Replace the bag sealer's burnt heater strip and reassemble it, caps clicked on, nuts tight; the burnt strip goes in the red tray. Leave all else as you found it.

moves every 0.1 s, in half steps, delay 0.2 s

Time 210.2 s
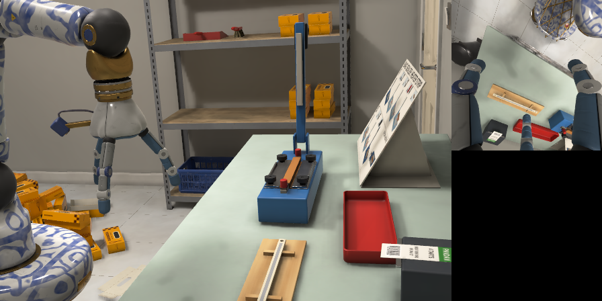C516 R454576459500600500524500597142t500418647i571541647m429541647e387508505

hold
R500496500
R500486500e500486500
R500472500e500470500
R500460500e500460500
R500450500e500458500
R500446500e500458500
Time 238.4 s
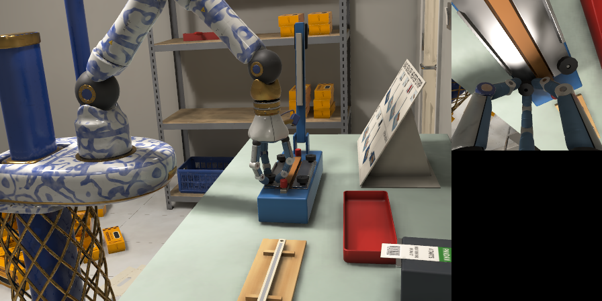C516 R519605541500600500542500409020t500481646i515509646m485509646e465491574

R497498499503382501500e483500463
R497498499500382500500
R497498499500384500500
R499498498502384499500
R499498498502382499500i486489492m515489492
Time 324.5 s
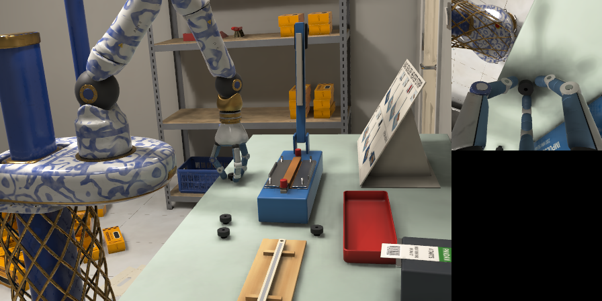C516 R497621602498600496597501474034t500475646i522512646m478513646e463487585

R506408491t500504500i496498500m504498500
R521416467t500504500i496498500m504498500
R537438443503500501500t500499500i499500500m500499500
R549466425t500503499i495497498m505497498
R554488415503502501500t500501500i499499500m501499500
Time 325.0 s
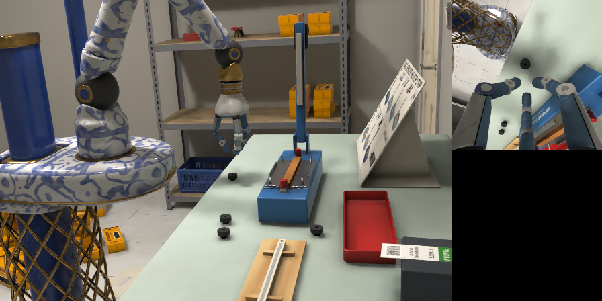C516 R501600595498600497597501474022t500480646i516509646m483510646e448479581

R556498411502502499500t500502500i498499499m503499499
R556500411501500497500t500504499i495497498m506497498e525524450
R555500412501500497500t500501501i501500501m500500501
R553500416501500497500t500501500i499500500m501499500
R542508437501500497500t500499501i503502502m497502502
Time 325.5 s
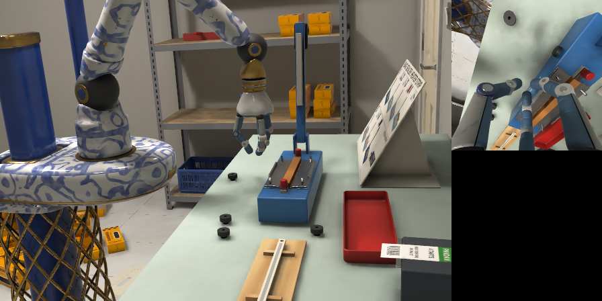C516 R516598571499600499597501474013t500484646i512507645m488507645e454485569

R527514461
R511510481
hold
R500500500
hold
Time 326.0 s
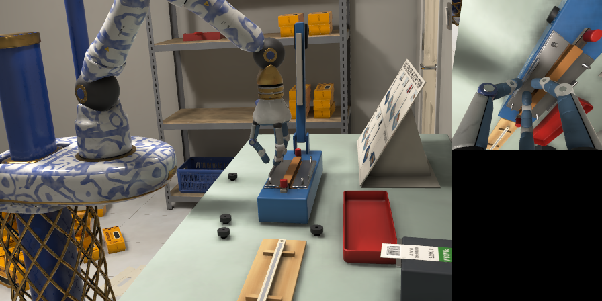C516 R523600561500600500597500474018t500483647i515509647m486509647e458489564

R500502500
R500512500
R500522500
R500528500
R498526501
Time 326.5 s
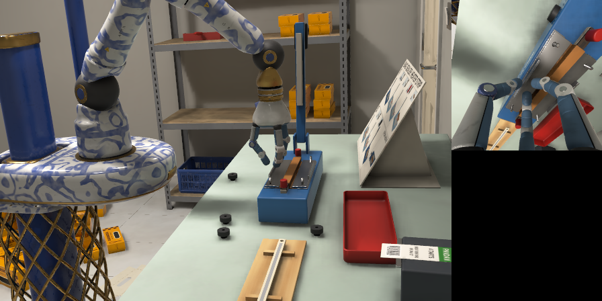C516 R523602561500600500597500474018t500483647i515509647m485509647e458490563

R500514500
hold
Rt500505500i496498500m504498500
hold
Rt500505500m504498500
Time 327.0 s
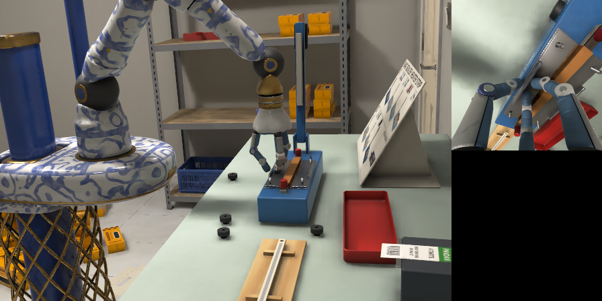C516 R523606561500600499597500474017t500484647i515508646m486508646e460491563

Rt500505500i496498500m504498500
Rt500500499
Rt500499500i497498501m503498501
Ri497498500m503498500
Ri501501500m504498500
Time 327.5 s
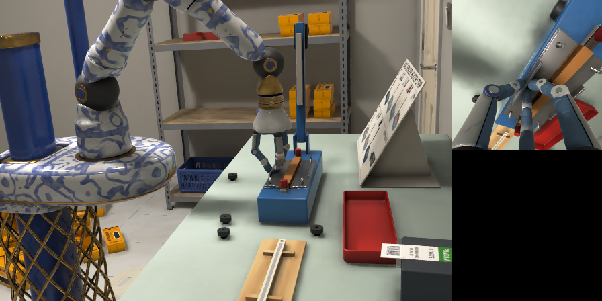C516 R523606561500600499597500474007t500487647i510506646m491506646e460491563

Rm505497500
Rt500506497i494497497m505497497
Rt500514493i484491490m513492490
Rt500521488i475486482m521487482
R499502503t500521487i476486481m523486481
Rt500520488
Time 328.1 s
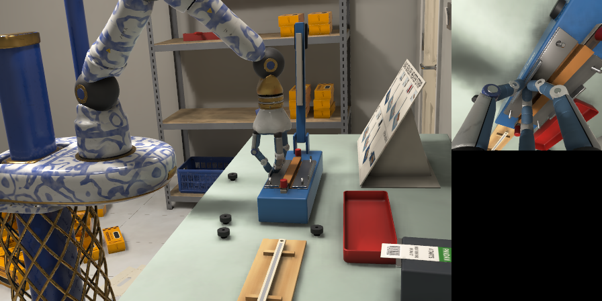C516 R523606561500600499597500474001t500488646i507504645m495503645e460492563

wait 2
R500500500
R499496498
R499486498i477487482
R500476500
R500472500
R500474500
R500484500
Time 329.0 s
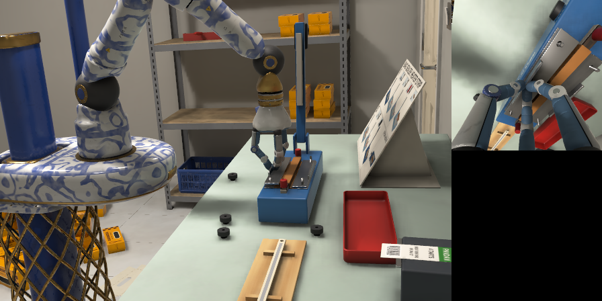C516 R523604561500600500597500474000t500489646i506503645m496503645e459490563

hold
hold
R499498498
R499496503
R498490518
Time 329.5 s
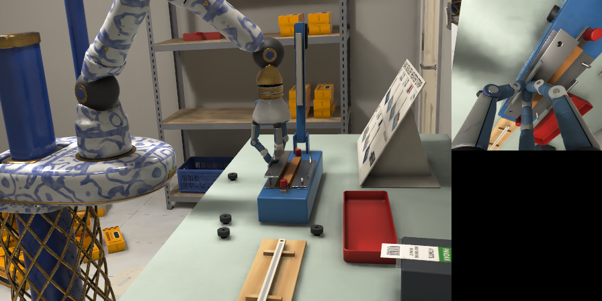C516 R523600561500600500597500474000t500489646i506503645m496503645e458489564

R492484539
R487488568
R483494592
R481498603
R481500603
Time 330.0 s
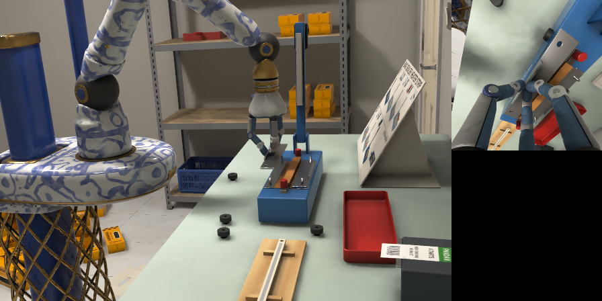C516 R520598575500600499596500474000t500489646i506503645m496503645e456486571

R481500603e501492535
R481498603e503496534
R482500605e505498537
R484500604500500500500e509500539
R490504602
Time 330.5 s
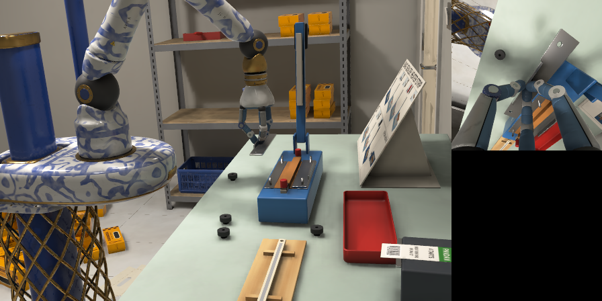C516 R516598600500600499596500474000t500489646i506503645m496503645e456484579

R497516595
R502550565502498499500
R501582531
R501592509
R500586500
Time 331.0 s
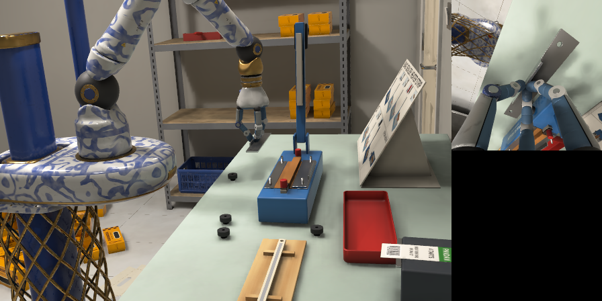C516 R515608624500600499597500475000t500489646i506503645m496503645e466489591

R499562498
R498538497t500515492i482490487m517490487
R499516498t500505497i494496496m506496496
R501504497t500499500i501500500m499500500
Rt500499500i501501500m499501500
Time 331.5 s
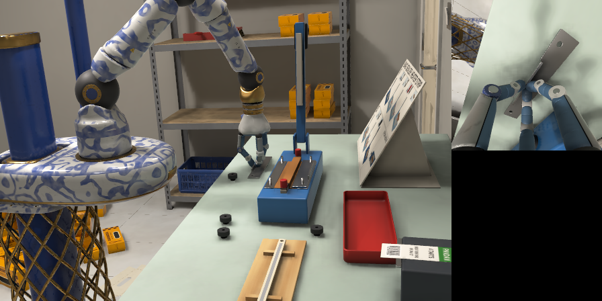C516 R514623624500600499597499475000t500489646i506504645m495503645e474496594

Rt500499500i501501500m498501500
Rt500498500i502501500m498501500
Rt500496500i505503501m494503501
Rt500495499i507504501m492504501
Rt500497500i508505502m490505502
Rt500500501i508505502m490505502
Rt500501501i508504503m492504503
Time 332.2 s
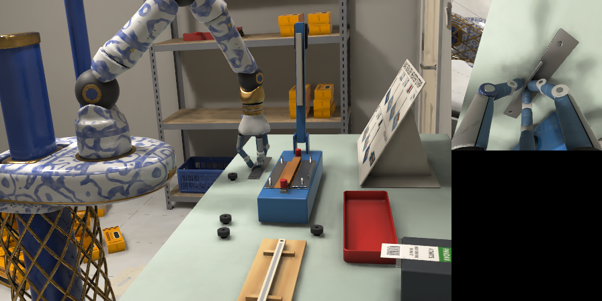C516 R515623624501600499597499475012t500482646i511506645m490506645e474496594

Rm493504503
Ri506503503
hold
hold
R500478500
R500452500
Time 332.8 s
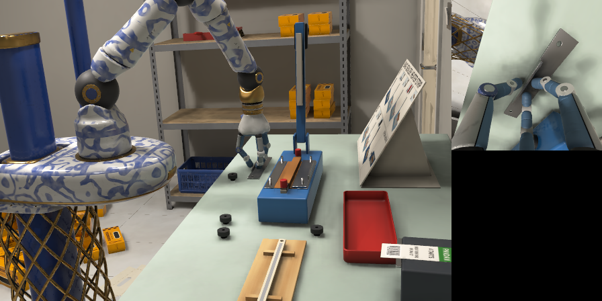C516 R514622624501600499597499475020t500483647i516509646m484509646e474496594

R499424498i499499500m502499500
R499408496i496498499m504498499e453460478
R499414477e451462472
R500430452m503498499e453468471
R507460426e468482466
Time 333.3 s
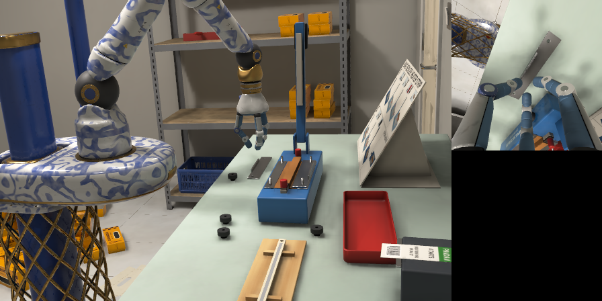C516 R514603622501600499597499475021t500483647i517510647m483510647e463487589

R518486410
R534498406
R544500410
R549500411
R549500411
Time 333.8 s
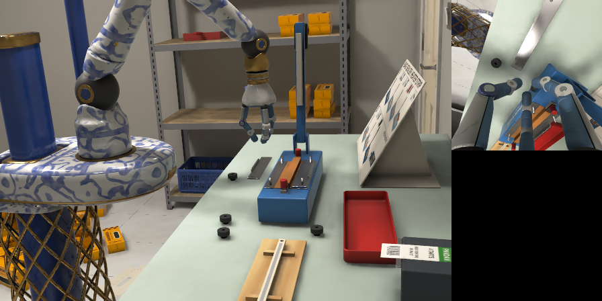C516 R519598602501600500597499475019t500483647i516509647m485509647e458485581

R550500412500502500500
R549500413
R549500411
R550500412
R549500413
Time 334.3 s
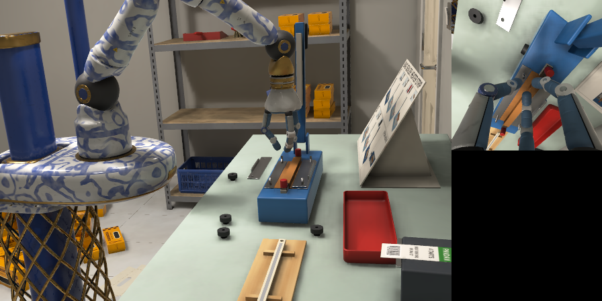C516 R534598575500600500597500474019t500483647i516509647m485509647e465493568

R546502417
R535508437
R523512461e514528477
R511510483
hold
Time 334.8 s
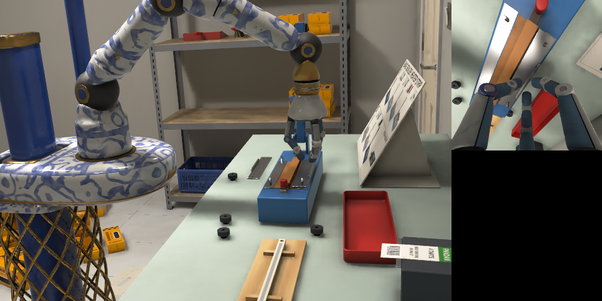C516 R545600556500600500597500474019t500483647i516509647m485509647e471503560

hold
hold
R500512500
R498526501
R498530501
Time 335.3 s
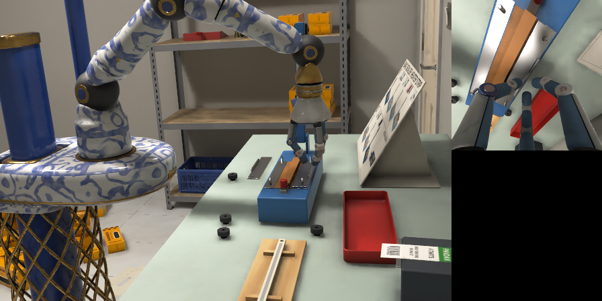C516 R545601555500600500597500474019t500483647i516509647m485509647e472504559

R500524500
R500514500
hold
Rt500505500i495497500m504498500
hold
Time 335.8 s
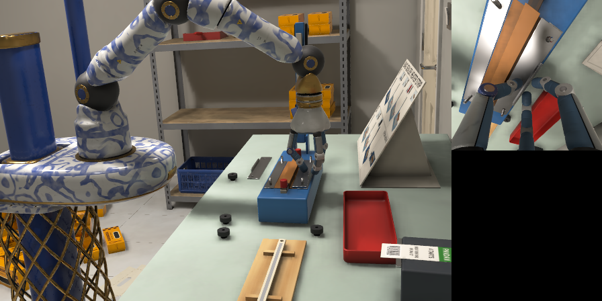C516 R545606556500600500597500474019t500483646i516509647m485509647e473505559

Ri495497499m504497500
Rt500504500i494497499m505497500
Rt500504500i499499499
Rt500504500m505497499
Rt500499500m506496499
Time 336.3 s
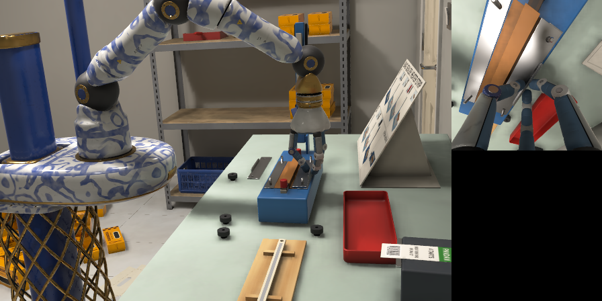C516 R545606556500600500597500474007t500489647i510507647m490507648e473505559

Rm506495499
Rt500508496i491493495m510493494
Rt500516492i481488488m518488485
Rt500522487i475485481m524484478
Ri478486482m522484480
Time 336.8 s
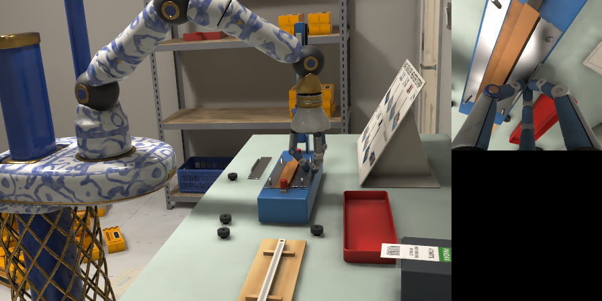C516 R545606556500600500597500474003t500490646i508506646m495505647e473505559

Ri478486482m521484481
Ri478486483
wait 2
R500500500
R500496500
R500486500
R499476498m522485481
R499472498
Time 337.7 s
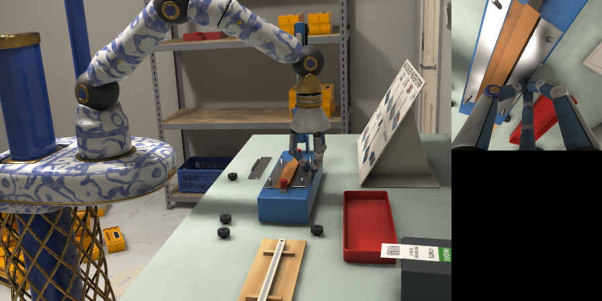C516 R545606556500600500597500474000t500491646i506505645m496505646e473505559

R500474500
R500484500501498502500
hold
hold
hold
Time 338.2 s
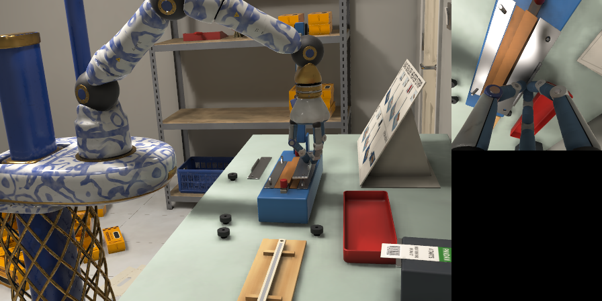C516 R545600555500600500597500475000t500491646i507505645m496505646e471503560

R480490506
R457482511
R430482517500502500500
R409492521499502503500
R398498523
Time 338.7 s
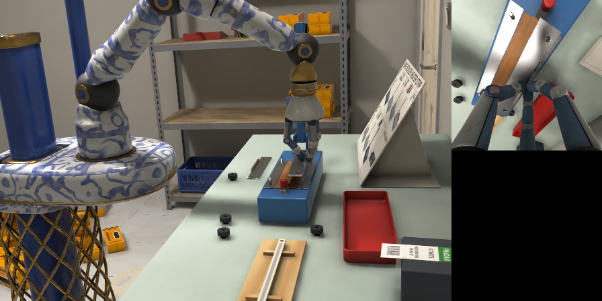C516 R538598557500600500597500475000t500491646i507505645m496505646e465496561

R395498525
R395498525
R395500525501502504500
R395506525
R401518524
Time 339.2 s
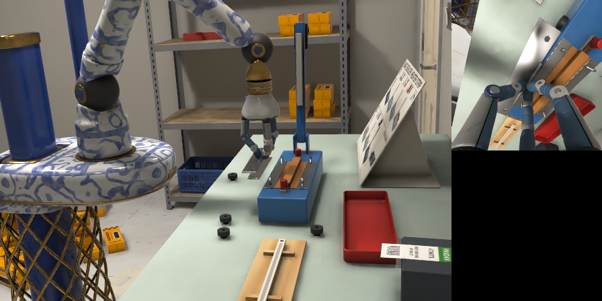C516 R511597564499600499596500474000t500491646i507505645m496505646e447482569

R424548519502500503500e489496498
R453578512
R479590504
R492584503
R498562501
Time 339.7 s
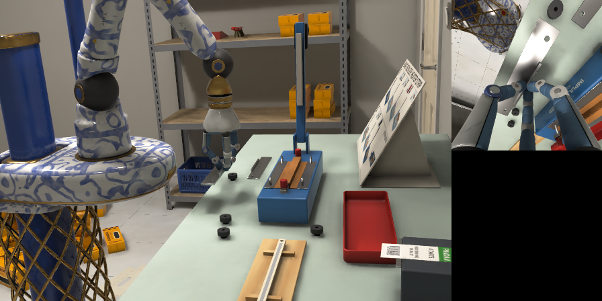C516 R491610569497600500596503473000t500491646i507505645m496505646e448482568

R500538500t500516491i483489488m517488486
R500516500t500505497i494496496m506496496
Rt500499500i501500500m499500500
R500500500t500499500i501501500m499500500
Rt500499500i501501500m499500500
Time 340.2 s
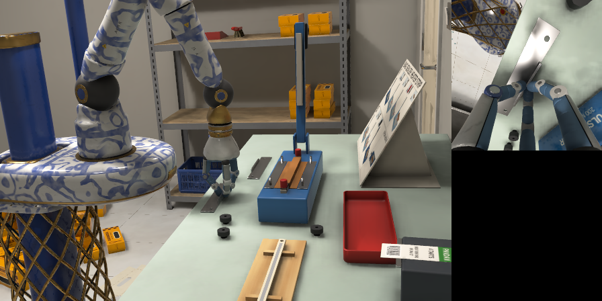C516 R490622569497600500596503473002t500490646i507506645m496506646e456487566

Rt500498500i502501500m498501500
Rt500494500i504502500m494503500
Rt500493500i504501500m490503499
Rt500493500i504501501m492502500
Rt500494501
Ri502501501m498500501
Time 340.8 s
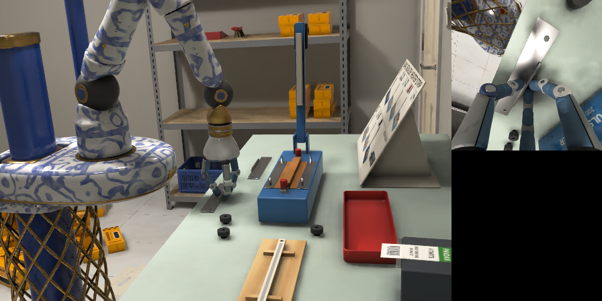C516 R490623569497600500596503473013t500484646i511508645m490509646e456487566

Rt500499501
Rt500500501
Ri501500500
Rt500501500
R500498500t500501500
R500476500
R500450500t500501500
R502424499t500501500
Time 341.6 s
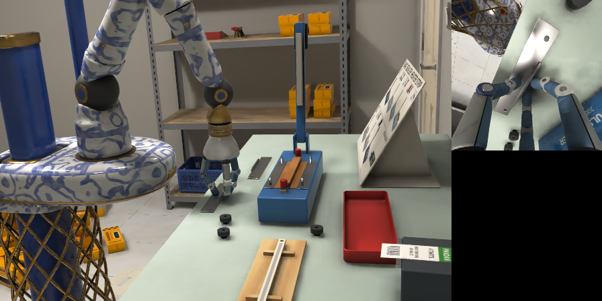C516 R490622569497600500596503473020t500481647i515509646m485509647e454486566

R509410496t500497500i504502500m497501500
R533418493t500491500i508505500m492504500
R561434487500500500500
R582462480i506503501
R595486477502500499500
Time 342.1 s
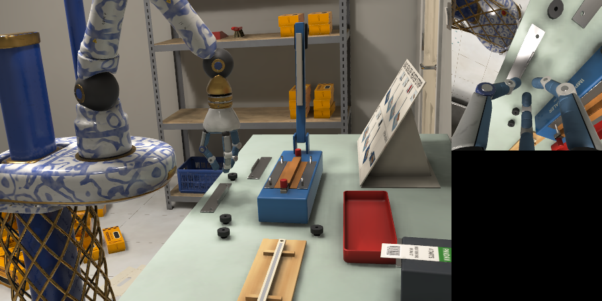C516 R495601568498600500596502473030t500476647i519511646m480511647e442479571

R601498475501498497500e559540462
R599500476e558544465
R599500476
R595502477499500496500
R573510484
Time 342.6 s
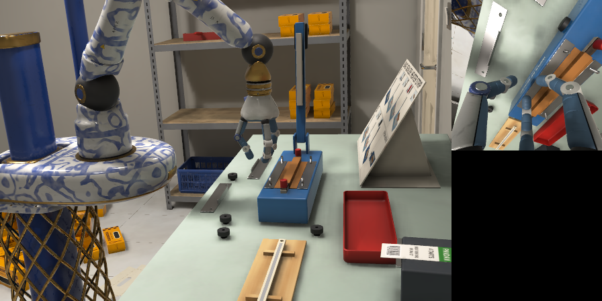C516 R521598561498600500596502474038t500473647i523513647m477513647e457490562

R544516490
R518512495
R506504498
hold
hold
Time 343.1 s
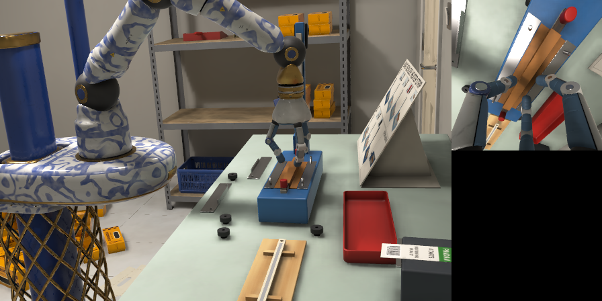C516 R534600558499600500597501474038t500473647i523513647m477513647e465496560

R500512500
R500526500
R501528502
R498524501
R498514501
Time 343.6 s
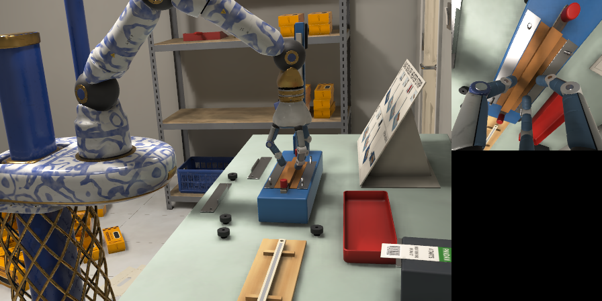C516 R535604558500600500597500474038t500473647i523513647m477513647e467498560

hold
R500500500
Rt500503500i497498500m503499500
Rt500505500i495497500m504498500
Rt500505500i495497500m504498500
Rt500505500i494497500m504497500
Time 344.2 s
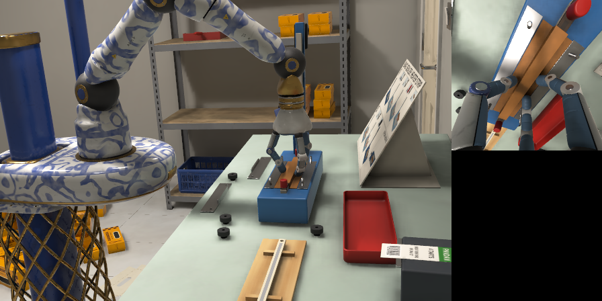C516 R535606558500600500597500474035t500474647i522512647m478513647e467499560

Rt500501500i498500499m504497500
Rm505497500
Rt500500499m505497499
Rt500503499i498498499m502498499
Rt500507498i494496498m505496497
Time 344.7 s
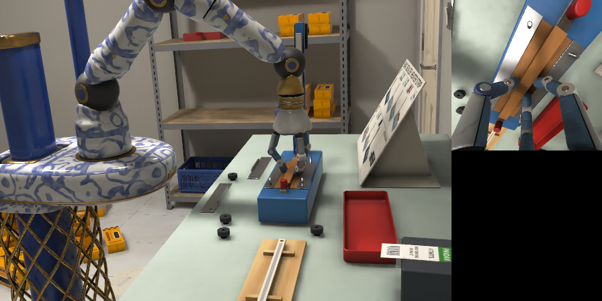C516 R535606558500600500597500474027t500477647i518511647m482510647e467499560

Rt500510497i490493496m509494495
Rt500510496i490493495m511493494
Rt500510496i492493496m509493495
Ri496494497m504493497
Ri498494498m501493498
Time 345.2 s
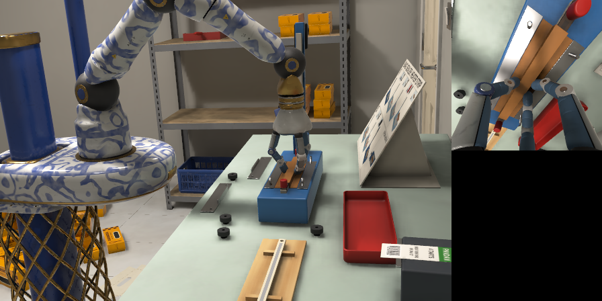C516 R535606558500600500597500474017t500478647i511509644m490509644e467499560

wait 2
Ri499493498m500492498
R500496500
R500490500
R500484500i495495497m505494497
R500482500
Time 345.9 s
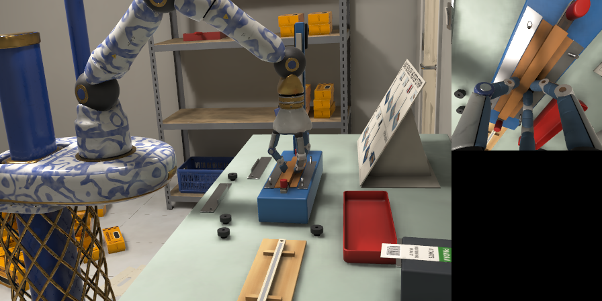C516 R535605558500600500597500474017t500478647i511509644m489509644e467498560

R500484500
R500490500
hold
Ri498494498
hold
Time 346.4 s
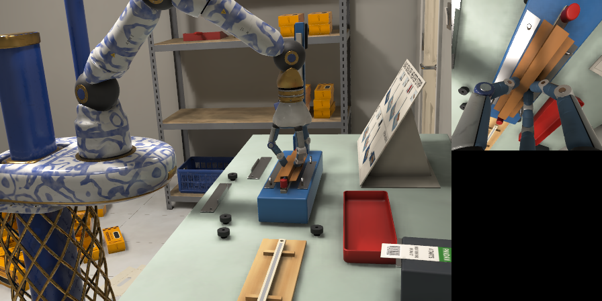C516 R535602558500600500597500474016t500478647i509509644m491509644e466497560

R497496499
R488482503
R471468507499500503500
R439474513501498504500i498493498m502493498
R410490520502498506500i497494498m504494498
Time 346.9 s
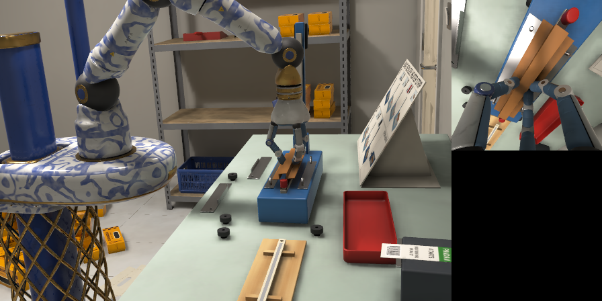C516 R533600559500600500597500474016t500478647i509509644m491509644e464495561

R397502522502498506500
R399514521502498506500e448466512
R420546516
R444576513502500506500
R471590507
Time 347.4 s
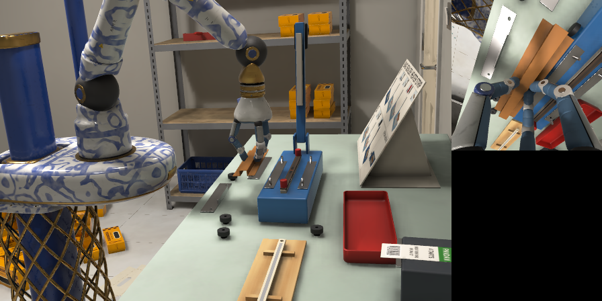C516 R507602564496600500597504476015t500478647i509509644m492509644e450484565

R491588504
R498566501
R500540500t500508497i497496498m502496498
R500518500t500503499i499499499m501498499
Rt500499500i501500500m499500500
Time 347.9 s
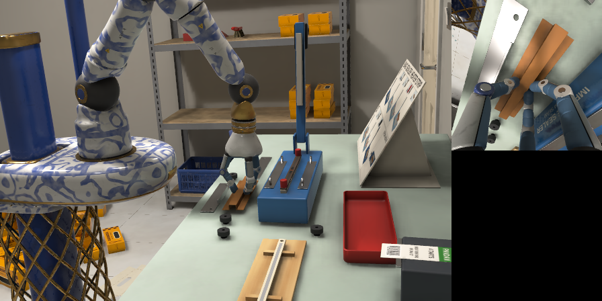C516 R503622565493600501597507476015t500478647i509509644m492509644e461493561

Rt500499500i502500500m499500500
Rt500498500i502501500m498501500
Rt500498500i502501500m498501500
Rt500495500i507503501m492503501
Rt500495499i509503501m489504501
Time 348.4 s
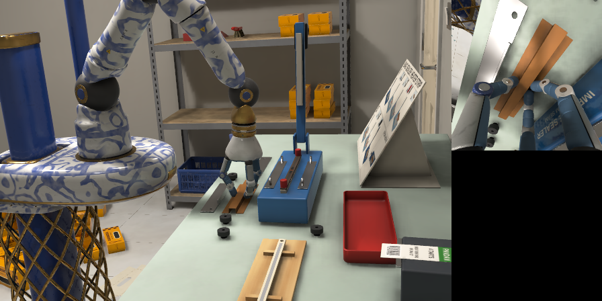C516 R503622565494600501597506476021t500475647i511510644m490510644e461493561

Rt500498500i509503502m490503502
Rt500501499i507502501m493501501
Rt500502500i504501501
hold
Ri501500501m499500500
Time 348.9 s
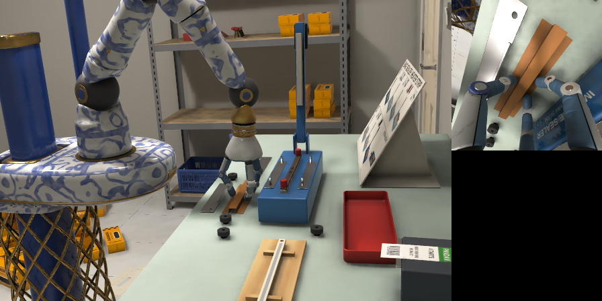C516 R503622565494600501597506476037t500472647i522514646m478513646e461493561

hold
Ri501500500
R500496500t500503500i498498500m502499500
R500478500t500506500i496497500m504498500
R500454500
R500428500500498500500t500502499i498499499m501499499
R507414503500492500500t500505498i494496497m506496498
R523416514502472499500t500501500i499499500m500499500
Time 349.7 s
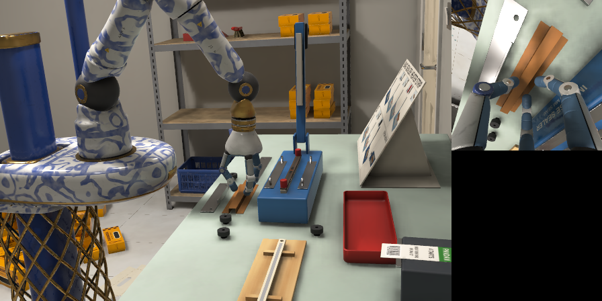C516 R503615565494600501597506476029t500478647i520511647m481512646e455488564

R544428527502448499500t500504499i496497499m504498499
R564456537501424497500t500506498i493496497m506497497e515510493
R579482544501408497500t500498501i501501501m499501501e539530479
R584496548502402496500
R583500551502400496500t500495502
